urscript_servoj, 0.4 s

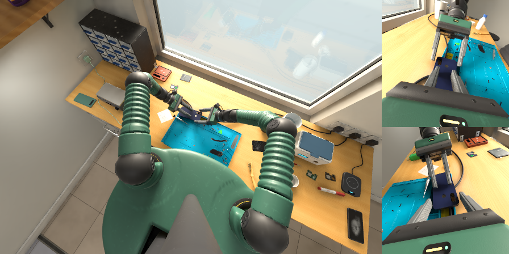R joints 3 90 30 72 47 33 43, 493 151 26, -6 80 -60, 100 6 -1, 82. L joints 31 86 3 70 50 68 25, 488 213 35, 5 -84 -55, -100 -7 1, 35. Torso joints 709. Camera 84 25 920, 33 15 -93, 41 -91 0
servoj([0.0446, 1.5638, 0.5193, 1.2650, 0.8176, 0.5691, 0.7477]) # right
rq_move(65) # right
servoj([0.5443, 1.4983, 0.0461, 1.2146, 0.8808, 1.1945, 0.4399]) # left
rq_move(174) # left
set_torso([0.709])

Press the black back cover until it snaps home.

servoj([0.0467, 1.5636, 0.5206, 1.2682, 0.8180, 0.5673, 0.7448]) # right
servoj([0.5415, 1.4749, 0.0437, 1.2416, 0.8790, 1.1864, 0.4434]) # left
